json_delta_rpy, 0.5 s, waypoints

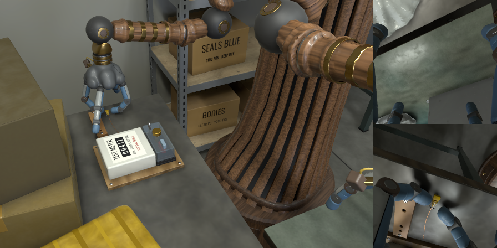R 603 -318 7, 13 11 -99, -66 75 0, 21, tips 0 -21 163, 146 0 158, 0 20 162, -146 0 157. L 645 574 265, 0 0 -100, 0 -100 0, 195, tips 0 110 179, 110 0 179, 0 -110 179, -110 0 179. Camera 1132 573 793, -55 -54 -64, -71 71 1

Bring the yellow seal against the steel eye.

{"right": {"position": {"x": 0.0, "y": -0.6, "z": -7.0}, "rotation": {"roll": 0.0, "pitch": -0.1, "yaw": -0.1}, "grip": 0.08, "thumb": {"thumb_x": 0.0, "thumb_y": 3.7, "thumb_z": 0.7}, "index": {"index_x": 0.1, "index_y": 0.0, "index_z": -0.1}, "middle": {"middle_x": 0.0, "middle_y": -3.6, "middle_z": 0.8}, "ring": {"ring_x": 0.0, "ring_y": 0.0, "ring_z": 0.3}}, "left": {"position": {"x": -0.1, "y": 0.2, "z": 0.0}}}
